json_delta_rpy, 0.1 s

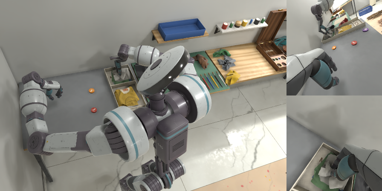R 754 -248 68, -32 11 -94, 90 -29 -34, 0, tips 20 46 154, 28 64 155, 6 63 153. L 751 280 107, -1 6 -100, -11 99 6, 22, tips 21 -37 153, 30 -79 155, 6 -79 154. Base. Camera -381 511 1531, 45 -42 -78, -58 -81 10

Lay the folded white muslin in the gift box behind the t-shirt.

{"right": {"position": {"x": 0.2, "y": 0.0, "z": -0.6}, "rotation": {"roll": -0.2, "pitch": -0.8, "yaw": 0.0}}}
